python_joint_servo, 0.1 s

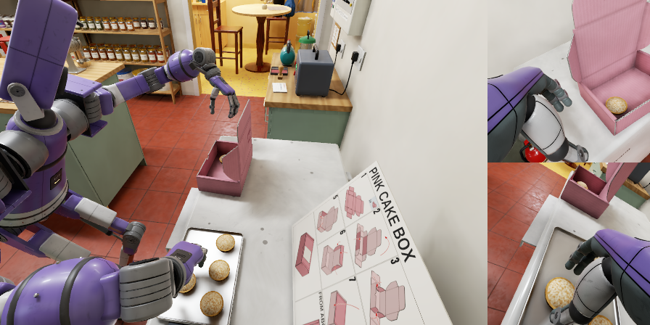R joints 120 51 -76 67 119 -86 -63, 574 -261 45, -9 2 -100, 16 99 0, 61, tips 15 9 124, 21 85 125, 4 85 125, -13 86 121. L joints 111 73 -52 90 102 -76 8, 542 344 141, -9 -33 -94, -97 26 0, 64, tips 15 -7 125, 21 -86 125, 4 -86 125, -13 -86 122. Torso joints 296. Base. Camera 751 -503 593, -11 77 -63, 99 14 0
right.servo_j([2.090, 0.884, -1.325, 1.163, 2.069, -1.507, -1.095])
right.gripper.move(0.061)
right.move_thumb(0.015, 0.009, 0.124)
right.move_index(0.021, 0.085, 0.125)
right.move_middle(0.004, 0.085, 0.125)
right.move_ring(-0.013, 0.086, 0.121)
left.servo_j([1.933, 1.282, -0.912, 1.570, 1.786, -1.335, 0.136])
left.gripper.move(0.064)
left.move_thumb(0.015, -0.007, 0.125)
left.move_index(0.021, -0.086, 0.125)
left.move_middle(0.004, -0.086, 0.125)
left.move_ring(-0.013, -0.086, 0.122)
torso.move(0.296)
base.move(0.000, 0.000, 0.000)

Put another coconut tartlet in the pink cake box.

right.servo_j([2.079, 0.885, -1.326, 1.167, 2.064, -1.497, -1.098])
right.gripper.move(0.060)
right.move_thumb(0.015, 0.010, 0.124)
right.move_index(0.021, 0.083, 0.125)
right.move_middle(0.004, 0.084, 0.125)
right.move_ring(-0.013, 0.085, 0.121)
left.move_thumb(0.015, -0.007, 0.124)
left.move_middle(0.004, -0.085, 0.125)
